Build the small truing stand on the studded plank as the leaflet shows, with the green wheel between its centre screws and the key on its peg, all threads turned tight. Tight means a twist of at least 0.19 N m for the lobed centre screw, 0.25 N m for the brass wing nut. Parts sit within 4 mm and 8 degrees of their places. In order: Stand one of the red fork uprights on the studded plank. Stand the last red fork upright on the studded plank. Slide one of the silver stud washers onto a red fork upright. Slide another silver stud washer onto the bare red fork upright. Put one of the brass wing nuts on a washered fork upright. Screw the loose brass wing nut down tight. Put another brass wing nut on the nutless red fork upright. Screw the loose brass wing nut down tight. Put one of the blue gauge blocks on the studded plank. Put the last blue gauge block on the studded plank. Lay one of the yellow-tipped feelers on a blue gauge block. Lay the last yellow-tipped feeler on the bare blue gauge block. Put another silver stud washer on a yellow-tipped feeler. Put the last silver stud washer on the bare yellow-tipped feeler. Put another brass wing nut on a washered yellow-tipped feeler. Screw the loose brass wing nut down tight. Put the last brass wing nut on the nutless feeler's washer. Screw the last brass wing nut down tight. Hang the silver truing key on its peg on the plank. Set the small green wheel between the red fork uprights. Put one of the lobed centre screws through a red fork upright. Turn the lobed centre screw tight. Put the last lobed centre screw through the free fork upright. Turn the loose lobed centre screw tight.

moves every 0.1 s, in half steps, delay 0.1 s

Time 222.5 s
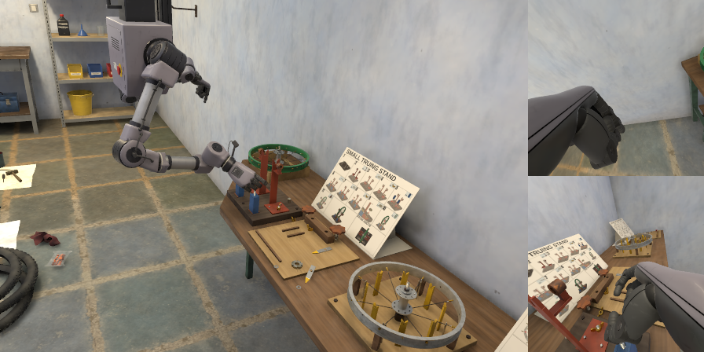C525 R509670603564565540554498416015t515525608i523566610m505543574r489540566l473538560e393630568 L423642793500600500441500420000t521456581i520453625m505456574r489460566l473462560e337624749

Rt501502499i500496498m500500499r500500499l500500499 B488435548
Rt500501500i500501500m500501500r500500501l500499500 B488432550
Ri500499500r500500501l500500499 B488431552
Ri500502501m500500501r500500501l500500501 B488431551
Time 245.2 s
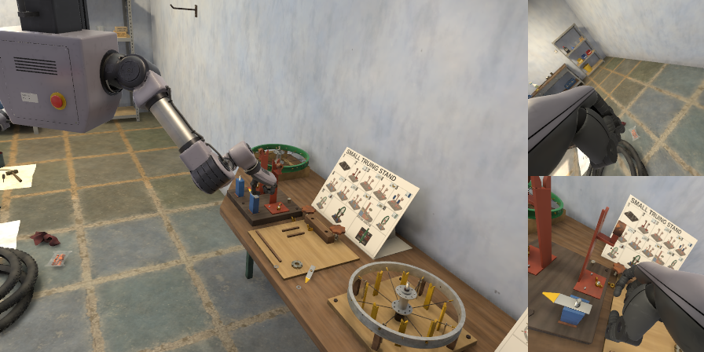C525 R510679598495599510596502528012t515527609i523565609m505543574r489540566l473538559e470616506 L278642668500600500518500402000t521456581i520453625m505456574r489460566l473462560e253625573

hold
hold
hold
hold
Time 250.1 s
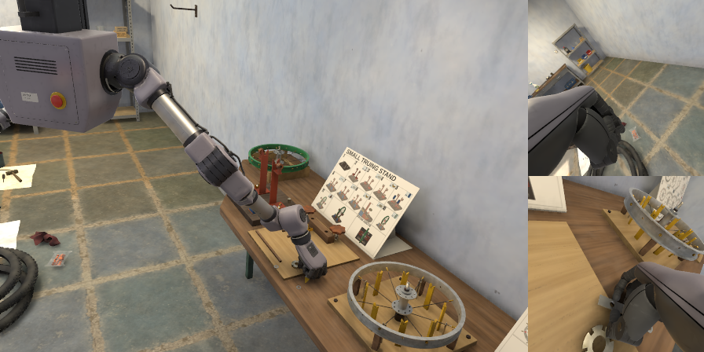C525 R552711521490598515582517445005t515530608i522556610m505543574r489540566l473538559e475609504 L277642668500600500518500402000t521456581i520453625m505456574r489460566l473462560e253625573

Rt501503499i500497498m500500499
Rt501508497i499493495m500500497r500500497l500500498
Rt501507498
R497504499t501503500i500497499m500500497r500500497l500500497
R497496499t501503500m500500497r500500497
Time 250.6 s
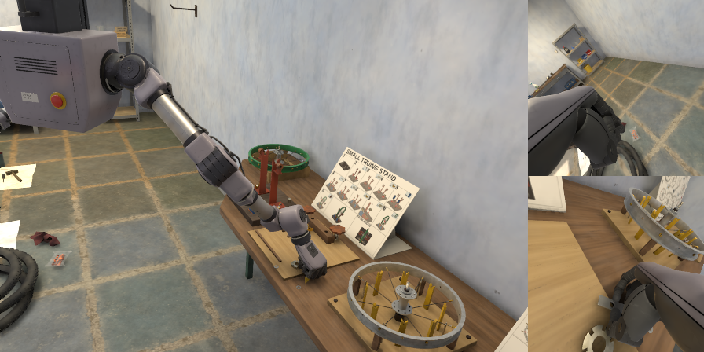C525 R552711521490598515582517445004t515530607i522555608m505543571r489540563l473538557e475609504 L278642668500600500518500402000t521456581i520453625m505456574r489460566l473462560e253625573

R499488498r500501498l500501498
R500472500t501505499i500496498
R500460500
R500468500t500507498i499495498
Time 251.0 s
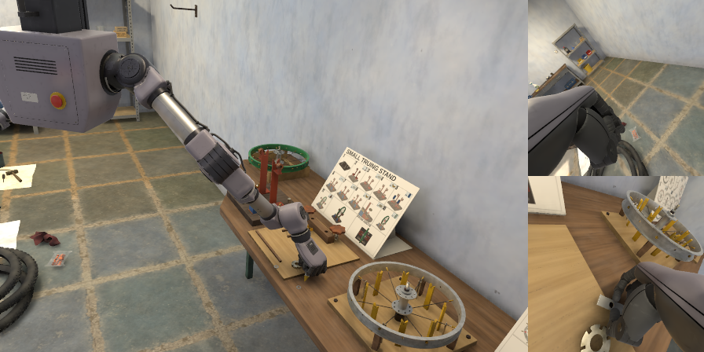C525 R552708521490598515582517445004t516530608i522555609m505543569r488541561l473539555e476606501 L277642668500600500518500402000t521456581i520453625m505456574r489460566l473462560e253625573

hold
Rt501508497i500494498m500500499r500500499l500500499
Rt502509496i500493497m500501498
R500498504500498500500t502510495i499493497r500500498
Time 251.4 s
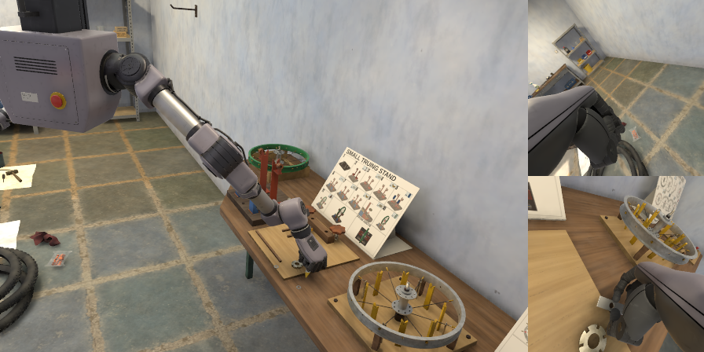C525 R552705521490598515582517445003t515531609i521554609m505544568r488541560l473539555e479600499 L277642668500600500518500402000t521456581i520453625m505456574r489460566l473462560e253625573

R489490525499494498500t502511495m500500498r500501498l500501499
R474480549499490498500t502512494i499493497m500500498l500501498
R463472572497484499500
R455466589497482499500t502513493m500501498r500501498
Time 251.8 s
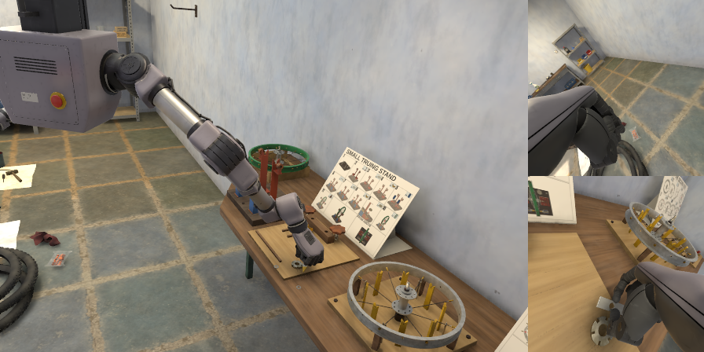C525 R547701530490599514585515450003t514531609i521553608m505544565r488542558l472540553e481596497 L277642668500600500518500402000t521456581i520453625m505456574r489460566l473462560e253625573

R454464596497480499500t502512494m500501498l500501499
R452462597499480498500i499494498
R453464594499480498500t503511494i500495499m500500499r500500499
R451464595499480498500m500500499l500500499
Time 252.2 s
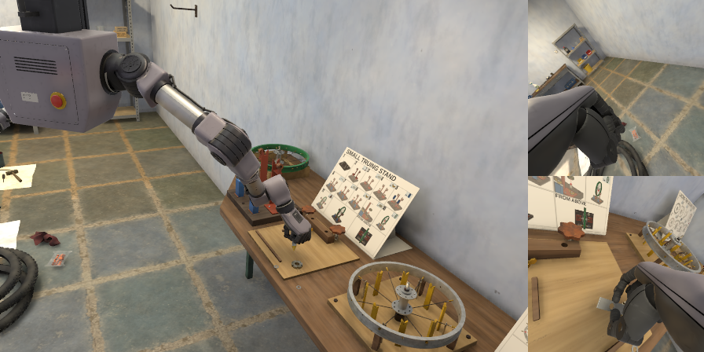C525 R539695546490599511591513461003t514531610i521552608m505545564r488543557l472540552e484591498 L277642668500600500518500402000t521456581i520453625m505456574r489460566l473462560e253625573

R450464598499478498500i500496499
R450462598499478498500t502510495
R452464592497480497500t502509495i500496499
R450464598498480496500i500497499
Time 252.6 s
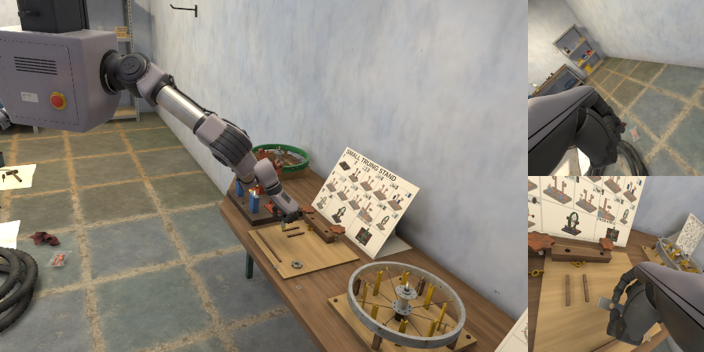C525 R529687566491599508596511474004t514531609i521553609m505545563r488543556l472540551e484593501 L277642668500600500518500402000t521456581i520453625m505456574r489460566l473462560e253625573

R448466598499480498500t502508495
R451466595499480498500
R451468595499480498500
R448474598498480496500t502509496i500494497
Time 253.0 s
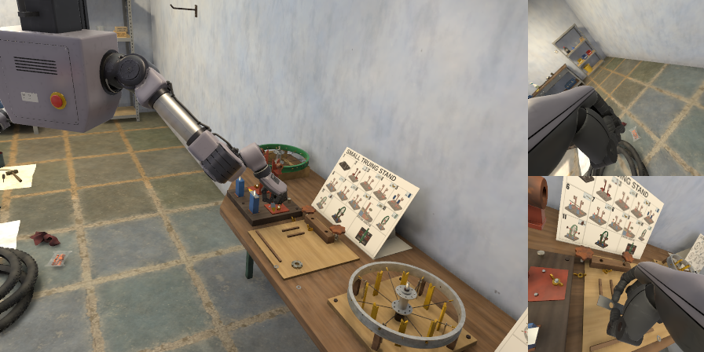C525 R518679588492600505599509490004t515531608i522555611m505545563r488543556l472540551e475612509 L277642668500600500518500402000t521456581i520453625m505456574r489460566l473462560e253625573

R446482597500480496500t502509496i500492496
R445486596500480496500t502510496
R443492596500480496500t502510495
R444498598498480496500
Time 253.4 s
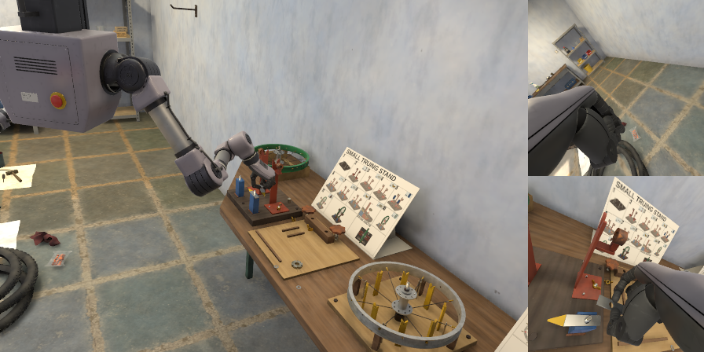C525 R508676605494600504600506502004t515531609i522555611m505545563r488543556l472540551e463627521 L277642668500600500518500402000t521456581i520453625m505456574r489460566l473462560e253625573

R443504596499480498500
R443506596501480497500
R442508595500482496500
R441508593500482496500
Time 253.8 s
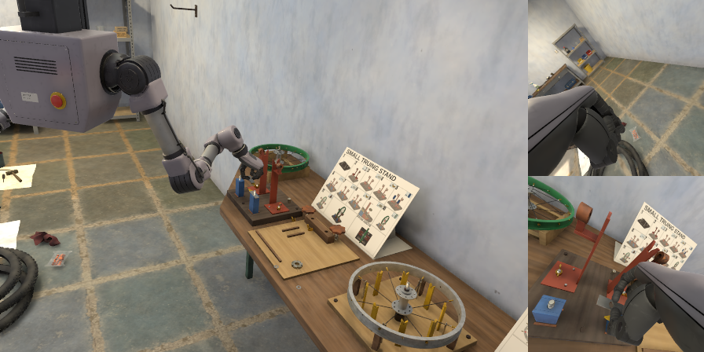C525 R496676625495600503599504516004t515532608i522555611m505545563r488543556l472540551e446637541 L277642668500600500518500402000t521456581i520453625m505456574r489460566l473462560e253625573

R448508583501482497500
R460508567501486497500
R476510539501492497500
R490514516
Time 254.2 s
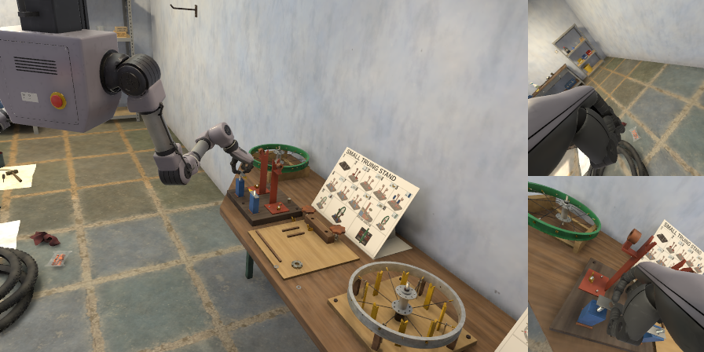C525 R487678641497600502596502527004t515532608i522555611m505545563r488543556l472540551e434639556 L277642668500600500518500402000t521456581i520453625m505456574r489460566l473462560e253625573

R499512498
hold
hold
hold
